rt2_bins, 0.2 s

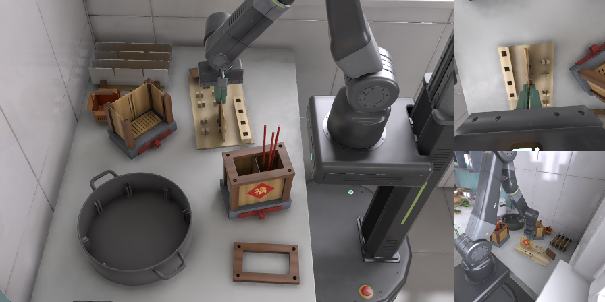R 418 -68 899, 0 0 -100, 99 16 0, 2. Camera 393 872 1893, 0 -61 -79, -100 -2 1

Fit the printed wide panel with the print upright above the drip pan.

0 128 128 141 128 128 128 254
